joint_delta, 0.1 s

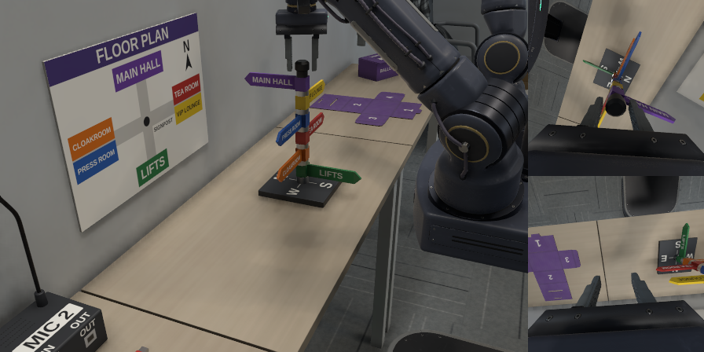R joints 1 9 -9 96 -19 73 -5, 411 -342 1067, 0 0 -100, 0 100 0, 52. L joints -15 49 40 71 -42 88 -12, 473 -52 1064, 0 0 -100, 94 34 0, 45. Torso joints 518. Base. Camera 17 1063 1381, 41 -80 -44, -90 -44 -4

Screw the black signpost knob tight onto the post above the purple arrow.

L500501501499499501496460 B500500500
